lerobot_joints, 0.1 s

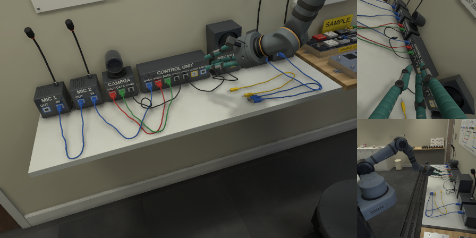R joints -86 97 60 100 17 -50 102, 699 21 922, 86 -21 -46, 44 -11 89, 28. Torso joints 771. Base. Camera 399 856 1389, 38 -68 -63, -91 -41 -11
{"j1.pos": -85.7, "j2.pos": 96.8, "j3.pos": 59.6, "j4.pos": 100.3, "j5.pos": 16.7, "j6.pos": -49.9, "j7.pos": 101.7, "grip.pos": 22, "t1.pos": 771.1, "forward.pos": 0.0, "left.pos": 0.0, "turn_left.pos": 0.0}

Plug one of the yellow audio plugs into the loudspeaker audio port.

{"j1.pos": -85.7, "j2.pos": 96.6, "j3.pos": 59.7, "j4.pos": 100.2, "j5.pos": 17.0, "j6.pos": -49.8, "j7.pos": 101.5, "grip.pos": 22, "t1.pos": 771.1, "forward.pos": -40.2, "left.pos": -34.1, "turn_left.pos": -0.1}
